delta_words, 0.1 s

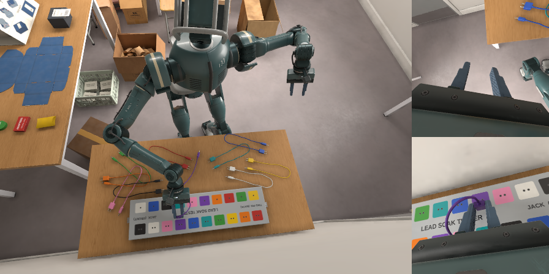R -80 946 46, 7 68 -73, -99 0 -10, 21. L 481 788 597, 25 93 -28, -93 31 20, 42. Base. Camera 1045, 4 91 41, 100 -4 0

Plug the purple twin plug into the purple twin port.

R right 4 down 3 near 19 tipaway 1 ccw 1 close 21 L right 0 B500500500
